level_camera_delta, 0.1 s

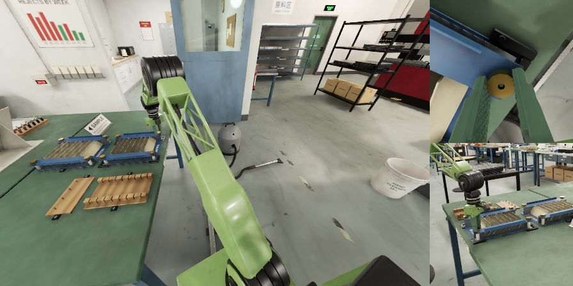R -411 575 880, 0 100 0, 63 0 78, 25. Base. Camera 628, 0 60 80, 100 0 0

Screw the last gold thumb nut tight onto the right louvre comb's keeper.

R500500500500541500475 B500500500
